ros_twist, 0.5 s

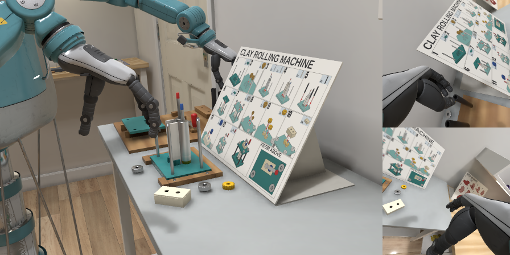R 439 -228 211, 0 0 -100, 100 0 0, 96, tips 15 -12 123, 21 106 124, 4 106 125. L 547 387 150, 0 0 -100, -99 17 0, 12, tips 15 -33 124, 23 -60 125, 6 -60 125. Base. Camera 679 -814 393, -20 94 -29, 98 18 -8

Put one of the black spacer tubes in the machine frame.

right_twist: {linear: {x: 0.000, y: 0.000, z: 0.000}, angular: {x: 0.00, y: 0.00, z: 0.00}}
right_gripper: {position: 0.096}
right_thumb: {thumb_x: 0.000, thumb_y: 0.000, thumb_z: 0.000}
right_index: {index_x: 0.000, index_y: 0.000, index_z: 0.000}
right_middle: {middle_x: 0.000, middle_y: 0.000, middle_z: 0.000}
left_twist: {linear: {x: 0.000, y: 0.000, z: -0.002}, angular: {x: 0.00, y: 0.00, z: 0.00}}
left_gripper: {position: 0.030}
left_thumb: {thumb_x: 0.001, thumb_y: 0.019, thumb_z: 0.000}
left_index: {index_x: 0.000, index_y: -0.020, index_z: 0.000}
left_middle: {middle_x: 0.000, middle_y: -0.018, middle_z: 0.000}
cmd_vel: {linear: {x: 0.000, y: 0.000}, angular: {z: 0.000}}
